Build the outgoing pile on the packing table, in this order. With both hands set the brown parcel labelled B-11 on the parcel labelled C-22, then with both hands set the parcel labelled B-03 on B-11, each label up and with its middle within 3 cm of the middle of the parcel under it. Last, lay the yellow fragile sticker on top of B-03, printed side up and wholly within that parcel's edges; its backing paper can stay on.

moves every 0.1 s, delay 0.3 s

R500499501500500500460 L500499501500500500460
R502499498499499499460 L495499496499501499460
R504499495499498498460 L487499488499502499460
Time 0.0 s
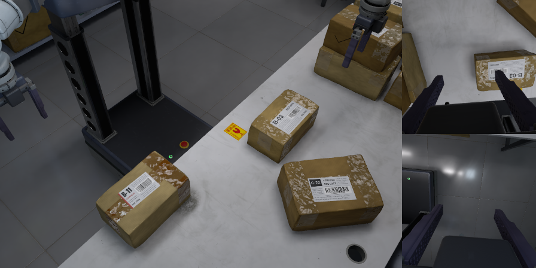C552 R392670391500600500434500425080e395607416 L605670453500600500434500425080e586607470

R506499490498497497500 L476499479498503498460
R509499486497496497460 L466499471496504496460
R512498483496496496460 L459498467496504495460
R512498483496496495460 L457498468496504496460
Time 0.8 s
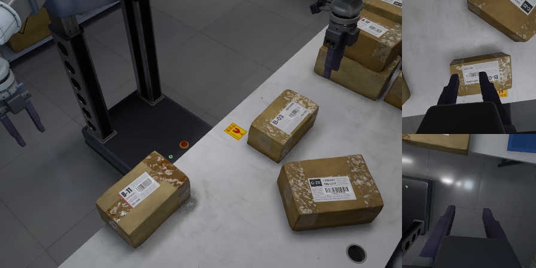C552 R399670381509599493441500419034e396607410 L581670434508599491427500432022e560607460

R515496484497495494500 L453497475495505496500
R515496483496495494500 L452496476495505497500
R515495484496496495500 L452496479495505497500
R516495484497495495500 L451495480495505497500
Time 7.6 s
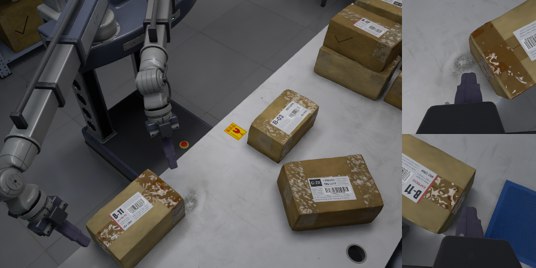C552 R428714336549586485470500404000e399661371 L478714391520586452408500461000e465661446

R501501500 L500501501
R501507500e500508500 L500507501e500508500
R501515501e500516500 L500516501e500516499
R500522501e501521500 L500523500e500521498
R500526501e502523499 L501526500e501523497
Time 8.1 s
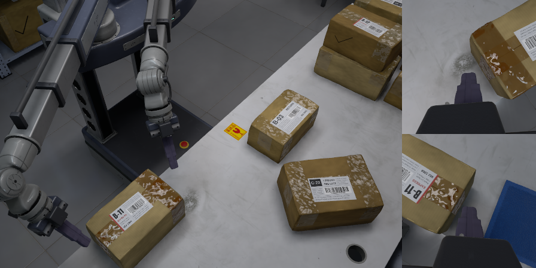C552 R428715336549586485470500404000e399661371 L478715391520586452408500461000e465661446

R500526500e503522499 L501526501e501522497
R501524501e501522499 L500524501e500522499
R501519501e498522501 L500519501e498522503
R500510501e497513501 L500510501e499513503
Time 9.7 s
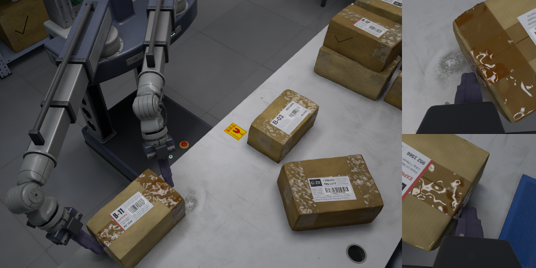C552 R432732338549586485471500404000e402677373 L474731385521586453408501461000e462677440

hold
hold
R505496506 L496497496
R505491506e502493502 L496492496e499493499
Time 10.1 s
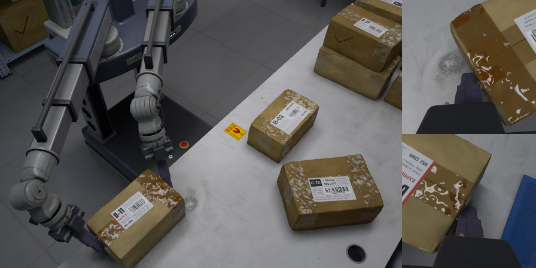C552 R432732339549586484470499405000e403677374 L473731384522586454409502460000e461677438

R505484506e502486501 L496484496e499486499
R505476506e501481501 L496476497e499481500
R505470506e499478502 L496471497e498478502
R505468505e498477502 L496468496e497477503
R505469505e499478502 L495469496e498478502
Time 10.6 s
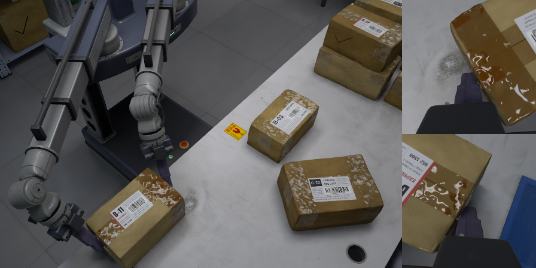C552 R432728339548586484470499405000e403672375 L473728384522586454409502460000e461672438

R505470506e500478502 L495470497e498478501
R505471506e500478502 L496471497e499478500
R505471506e501478501 L496471496e499478499
R505471506e501478501 L496471496e499478499
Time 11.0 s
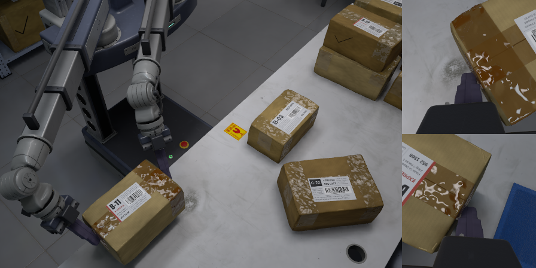C552 R432718339550585484470499405000e402665375 L473718384523585453409502460000e460665439

R505471506e501478501 L496472497e499478499
R505472506e502478501 L496472497e499478499
R505476505e504478500 L496477496e500478497
R505483505e504484500 L496483496e500484496
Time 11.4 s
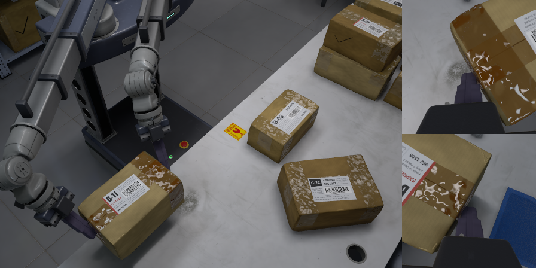C552 R432707339550585483470499405000e402652375 L473707384523585453409502460000e460652439

hold
hold
R505498506
hold
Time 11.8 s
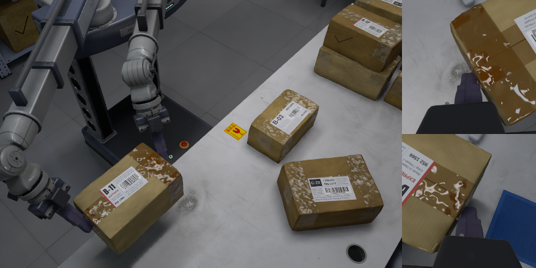C552 R432700339548586484470499405000e403645374 L473699384522586454409502460000e461645438

hold
R509497507501499499500 L500497497
R516497508 L507497498498502501500
R524497510501500499500 L516497499498503501500
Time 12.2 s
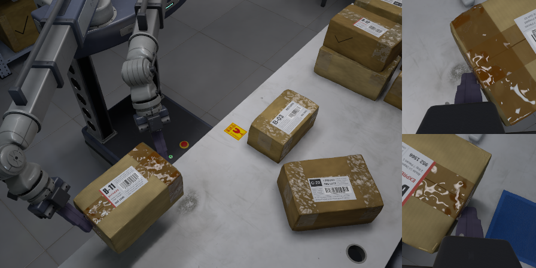C552 R432700339548586484470499405000e403645375 L473700384522586454409502460000e461645438

R532497511 L524497499
R540497514501501498500 L533497500498503502500
R548497515501501498500 L541497501498504502500
R552497516501501498500 L545497502498505501500
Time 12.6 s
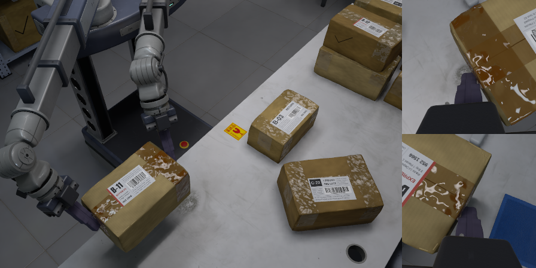C552 R438700340548586483469499405000e407645376 L479700385522586454408502461000e465645439

R554497516501502498500 L547497502499505501500
R553497517502502499500 L546498501499504501500
R553497517502501498500 L546497501498504501500
R554497517501501498500 L546497501498504501500
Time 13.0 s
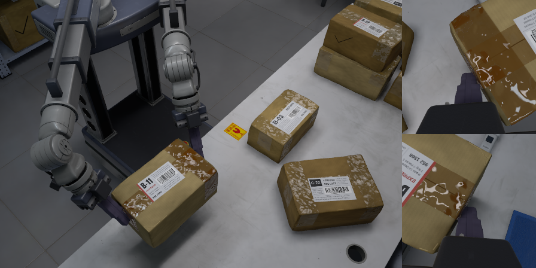C552 R456700344547586481465498406000e421645380 L499700387519586453406502465000e481645441

R554497517501502498500 L546497501498504501500
R554497517501502498500 L545497501498505501500
R555497517501501498500 L545497501498505501500
R555497518502501498500 L545497501498504501500
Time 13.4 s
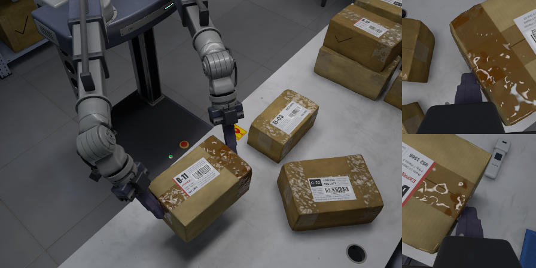C552 R478700348546586478460498408000e443645386 L524700389517586452405502469000e506645443

R555497518502501498500 L545497501498504501500
R555497518501501498500 L544497501498504501500
R555497517501502498500 L544497501498505502500
R555497517502502498500 L544497500498505502500
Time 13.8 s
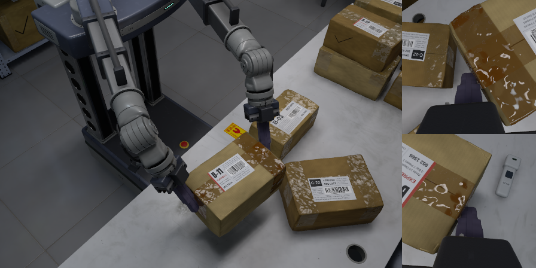C552 R496700352545586477457498410000e456645389 L543700391515586451404502473000e521645444

R555497517501501498500 L543498500499504501500
R556497518501501498500 L543498501499504501500
R556497518501501498500 L542497501498505501500
R556497518501501498500 L543497501498505502500
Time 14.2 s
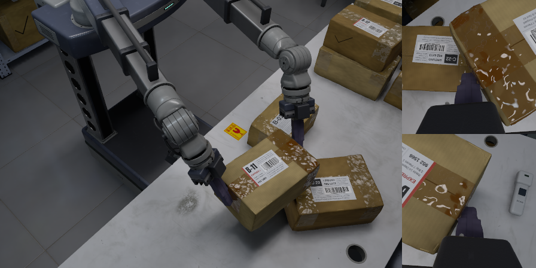C552 R517700356544586475453498412000e474645393 L565700393513586451403502477000e541645445

R556497518502502498500 L543497500498505502500
R555497517 L540497500498504501500
R552497516501501498500 L537497500498504501500
R544497515501501498500 L528497499498504501500
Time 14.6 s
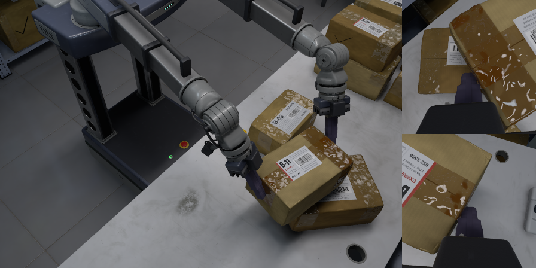C552 R540700361542586472448498415000e497645398 L590700395510586450402501482000e568645446

R534497513 L518497498
R528497512 L511497497499503502500
R525497511501500498500 L507497496
R523497510 L506497496498503502500
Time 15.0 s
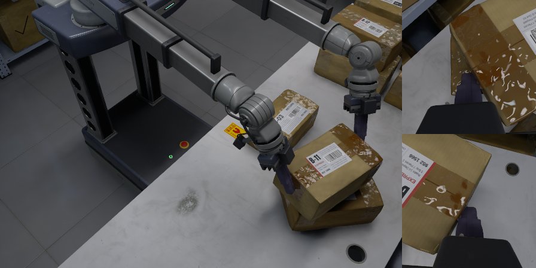C552 R555700364541586471446498416000e512645401 L606700397509586450401502485000e583645447

R519497509 L500496496
L494497495
hold
hold
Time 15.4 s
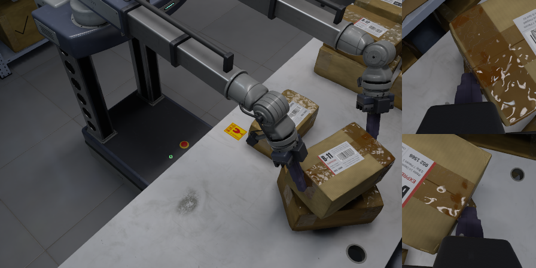C552 R561700365541586470444498417000e517645402 L613700397508586450401501486000e589645447

L489497495
R508499507 L489499495
R508505507e503508502 L489505495e495508497
R508510507e503513501 L490510494e496513497
R508509507e503512501 L490509494e496512496
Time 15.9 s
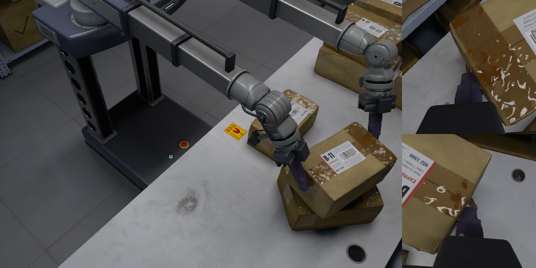C552 R562700365541586470444498417000e518645402 L613700397508586450401502486000e590645447

hold
R508498507
L489498494499502501500
hold
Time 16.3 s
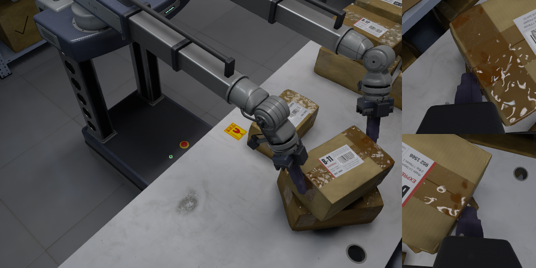C552 R562704366541586470444498417000e518650402 L613704397508586449401502486000e591650447

hold
R504498504 L494497497
R500498501 L499497500
R492498496501499498500 L506497505
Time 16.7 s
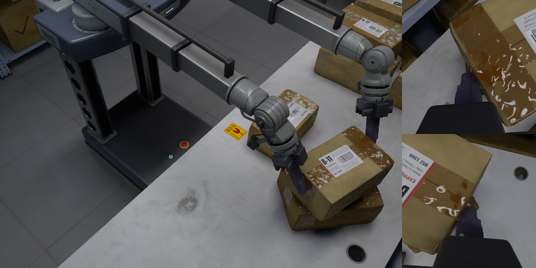C552 R562704366541586470444498417000e518650402 L613704397509586450401502487000e590650447

R485497494 L512498512
R476498501 L510498524499499501500
R472498513 L502498533499497501500
R469498523 L492498543500496500500
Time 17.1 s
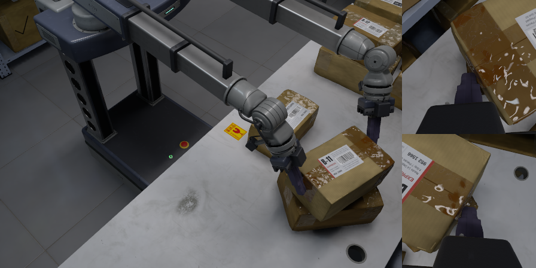C552 R559704364542586471445499416000e514650400 L615704398507586449401501488000e594650449

R470498529 L485498549500495500500
R474498537500498500500 L482498551500494500500
R479498544500495500500 L482498550500494500500
R483499550500493500500 L480499550500494500500
